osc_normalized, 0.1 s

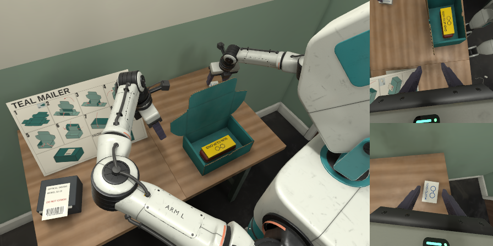R 708 -339 47, 36 -17 -92, -43 -90 0, 72. L 558 122 174, -4 -26 -97, -99 15 0, 65. Base. Camera 93 413 890, 46 -42 -78, -63 -77 4

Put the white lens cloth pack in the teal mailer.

[0.001, 0.002, -0.049, 0.000, 0.000, 0.000, -0.13, 0.000, 0.000, 0.000, 0.000, 0.000, 0.000, -0.02, 0.000, 0.000, 0.000]
